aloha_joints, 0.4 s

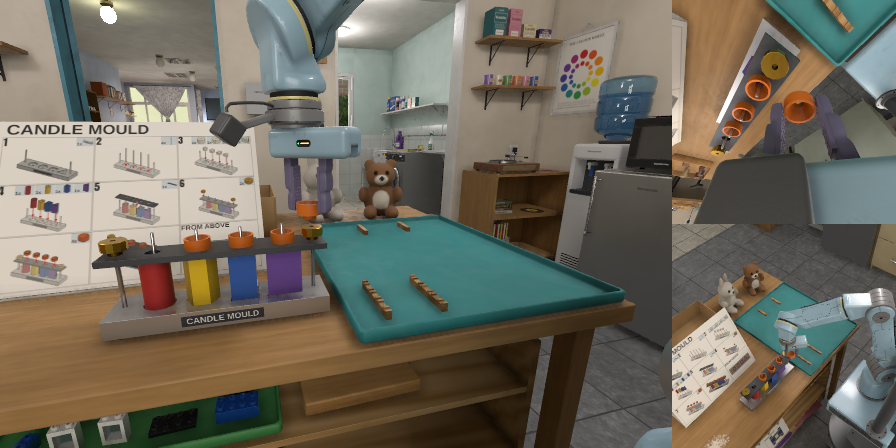R joints -54 11 -16 105 -18 77 57, 380 271 157, 0 0 -100, -67 -75 1, 31. Torso joints 350. Base. Camera -26 321 232, 94 -23 -25, -24 -97 -1
[-0.946, 0.187, -0.283, 1.833, -0.322, 1.340, 0.995, 0.44, 0.350, 0.000, 0.000, 0.000]

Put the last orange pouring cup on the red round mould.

[-1.002, 0.378, -0.266, 1.520, -0.335, 1.497, 1.199, 0.35, 0.350, 0.000, 0.000, 0.000]
